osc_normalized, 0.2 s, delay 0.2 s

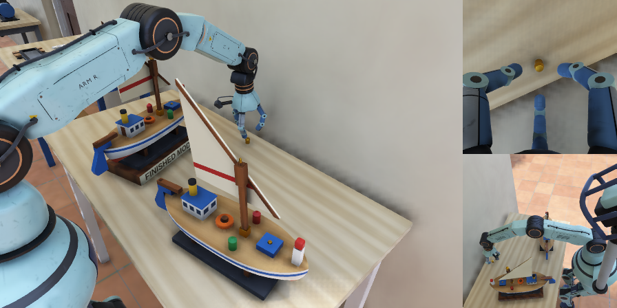R 673 120 60, 12 0 -99, 87 49 10, 56, tips 0 -36 146, 31 18 147, -31 18 147. Base. Camera 6 -574 614, 53 63 -57, 76 -65 -1

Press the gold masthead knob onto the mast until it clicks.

[0.000, 0.000, 0.000, 0.000, 0.000, 0.000, 0.23, 0.000, 0.000, 0.000, 0.000, 0.000, 0.000, 0.000, 0.000, 0.000, 0.000, 0.000, 0.000]
